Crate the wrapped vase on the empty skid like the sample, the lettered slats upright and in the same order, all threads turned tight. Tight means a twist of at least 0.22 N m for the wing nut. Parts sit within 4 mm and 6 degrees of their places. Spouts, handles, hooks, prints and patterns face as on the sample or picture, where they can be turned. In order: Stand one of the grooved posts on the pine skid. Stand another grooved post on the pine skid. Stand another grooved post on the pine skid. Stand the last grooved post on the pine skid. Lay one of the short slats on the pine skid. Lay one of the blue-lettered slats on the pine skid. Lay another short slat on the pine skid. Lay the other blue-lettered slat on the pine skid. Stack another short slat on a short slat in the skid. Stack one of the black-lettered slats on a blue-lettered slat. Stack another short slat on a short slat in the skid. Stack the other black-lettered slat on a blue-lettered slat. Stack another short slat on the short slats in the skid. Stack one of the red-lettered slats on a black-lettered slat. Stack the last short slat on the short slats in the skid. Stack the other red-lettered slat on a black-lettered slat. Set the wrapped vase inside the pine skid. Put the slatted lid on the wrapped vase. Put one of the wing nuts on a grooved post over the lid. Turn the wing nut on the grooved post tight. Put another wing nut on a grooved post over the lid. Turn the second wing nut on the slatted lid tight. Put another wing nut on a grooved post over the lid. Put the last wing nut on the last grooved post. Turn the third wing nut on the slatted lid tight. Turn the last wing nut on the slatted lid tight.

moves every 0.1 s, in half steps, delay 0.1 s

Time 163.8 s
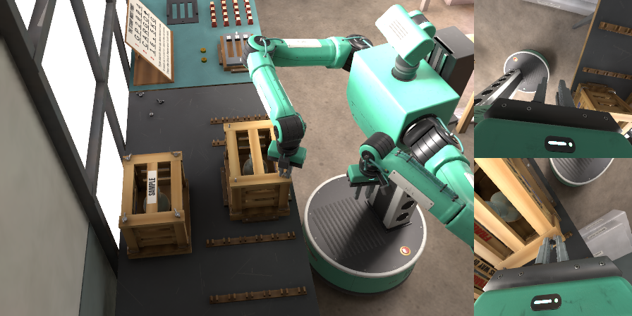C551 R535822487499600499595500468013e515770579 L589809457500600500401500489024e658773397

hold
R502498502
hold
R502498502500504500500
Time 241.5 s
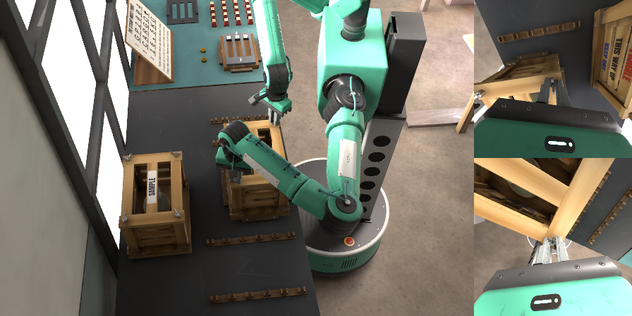C551 R529823547499600500432499573013e520721627 L495824483501600500403501523013e567781425

R504498503500530500500
R504498503500548500500
R504498503500562500500
R502498502500570500500e519482488 L504496503
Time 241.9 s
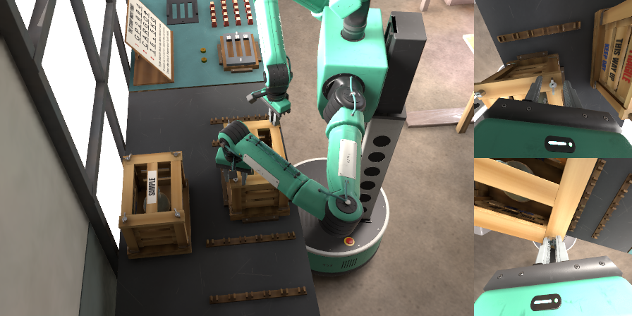C551 R529823547499600500454500589013e524717625 L495825483501600500402501522044e567781425

R502498502500568500500e510492492
R502498502500552500500
R502498502500492500500e496504499
hold
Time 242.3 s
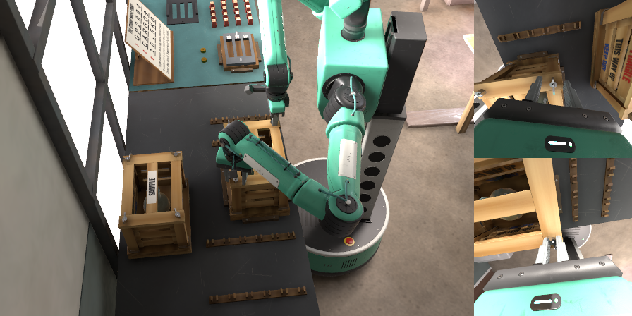C551 R529823548500600500492500600013e525715624 L495824483501600500402501522044e567781425

hold
hold
hold
R502498502500498500531
hold
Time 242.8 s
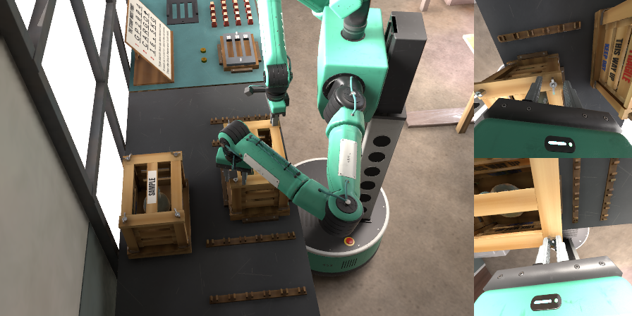C551 R529823548500600500481500598013e525716624 L495824483501600500402501522044e567781425

hold
hold
hold
hold
R504476503 L502476502
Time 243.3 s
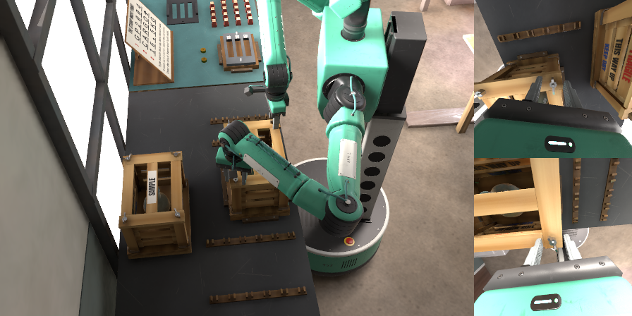C551 R529823548500600500481500598044e524716624 L495824483501600500402501522044e567781425

R502452511 L496452507
R497440542 L476442528
R492444576 L453442551
R488454596 L437452569
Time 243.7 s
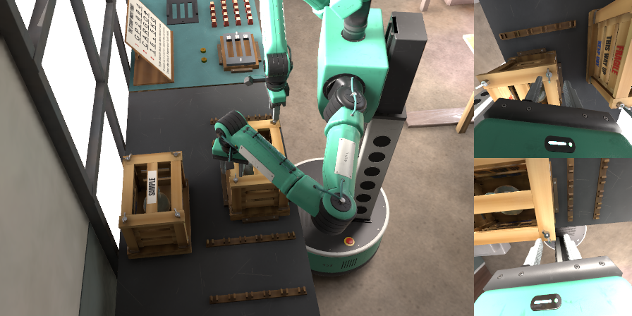C551 R528812556499600500481500598044e526711637 L490813488501600500402501522044e556777428

R489468604 L430466573
R490478606500500500500 L428478573e404470541
R490480606 L428480573e409468546
R490482608 L430480573e411470553
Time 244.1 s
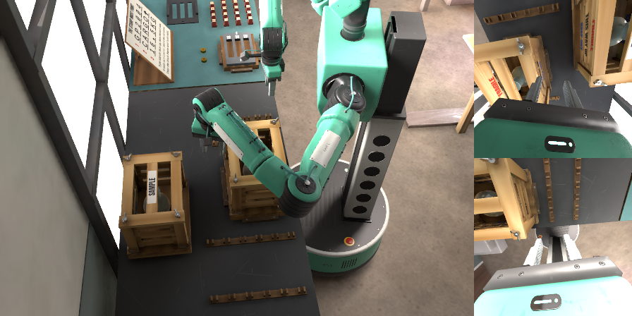C551 R526807576500600500480500598044e528708655 L475808502501600500402501522044e539772435

R489482610 L429482575e415474558
R490482608 L427482575
R490482606 L427482575
R490484600 L428482573
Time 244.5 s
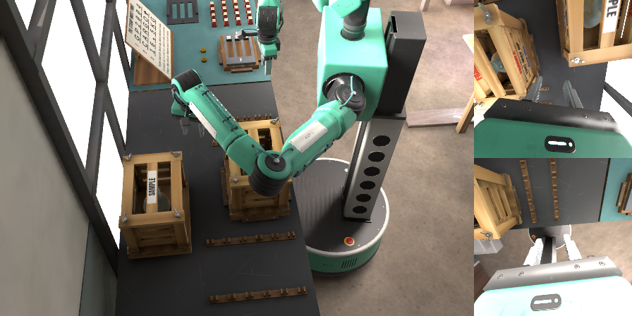C551 R523803600500600499481500598044e535709681 L459805518501600500402501522044e520766447

R492484588e543522589 L428480573
R494488566e536518563 L433482568e442480574
R497492542e520514541 L443484560
R500494520e508508520 L457486542501500504500
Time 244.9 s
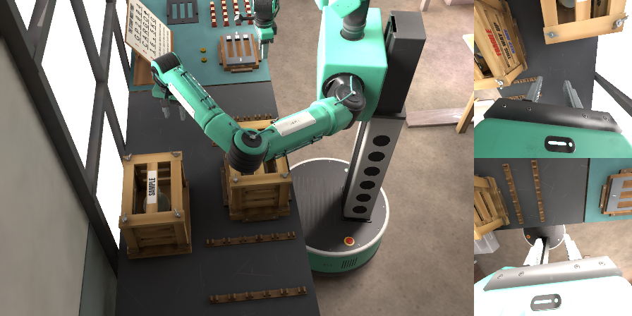C551 R521801617500600500481500598044e544714700 L443801534501600500402501522044e505762464

Re499502504 L472492527
L489496512
L500498502500500500500
hold
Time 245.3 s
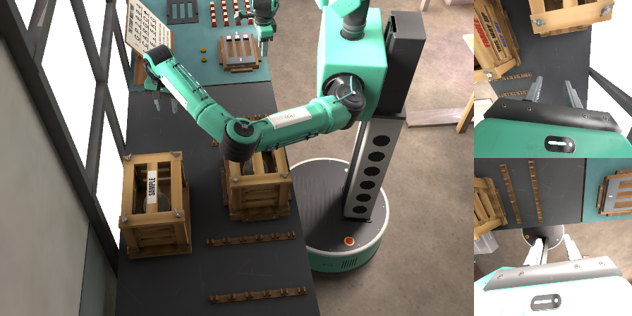C551 R521800618500600500480500598044e545715703 L438800539500600500402500522044e500760472

hold
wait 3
R502498498
hold
hold
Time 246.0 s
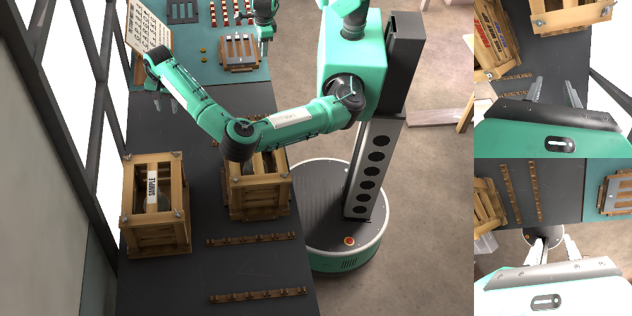C551 R521800618500600500481500598044e545714702 L438800539500600500402500522044e500760472

hold
hold
hold
hold
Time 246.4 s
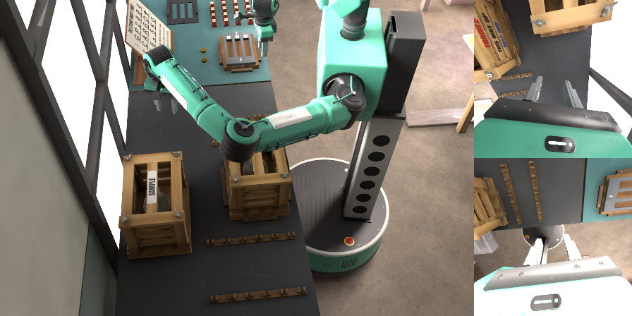C551 R521800618500600500481500598044e545715702 L438800539500600500402500522044e500760472

hold
hold
hold
hold
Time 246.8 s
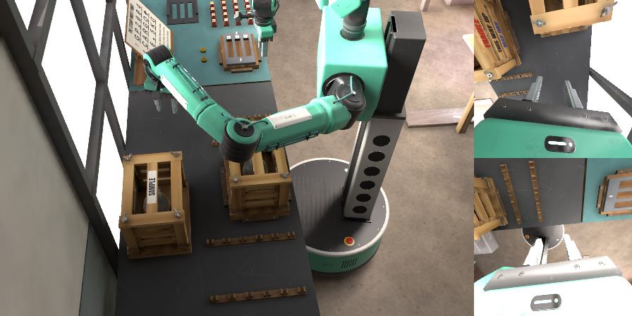C551 R521800618500600500481500598044e545715702 L438800539500600500402500522044e500760472

done
